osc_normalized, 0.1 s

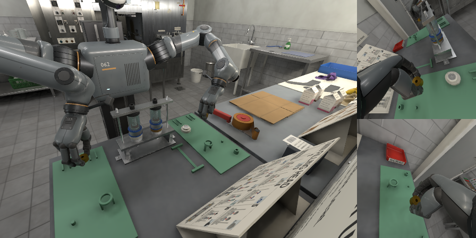R 434 -246 142, 0 0 -100, 77 -64 0, 22, tips 17 27 123, 25 66 124, 6 64 125, -14 43 56. L 439 261 142, -1 0 -100, -39 92 0, 22, tips 16 -26 123, 25 -66 124, 6 -64 125, -14 -43 56. Base. Camera 891 -209 527, -68 49 -55, 56 83 4

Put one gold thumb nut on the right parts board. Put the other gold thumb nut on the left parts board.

[0.015, -0.016, -0.141, 0.000, 0.000, 0.000, 0.85, 0.000, 0.000, 0.000, 0.000, 0.000, 0.000, 0.000, 0.000, 0.000, 0.000, 0.000, 0.000, 0.013, 0.031, -0.144, 0.000, 0.000, 0.000, 0.85, 0.000, 0.000, 0.000, 0.000, 0.000, 0.000, 0.000, 0.000, 0.000, 0.000, 0.000, 0.000, 0.000, 0.000, 0.000]
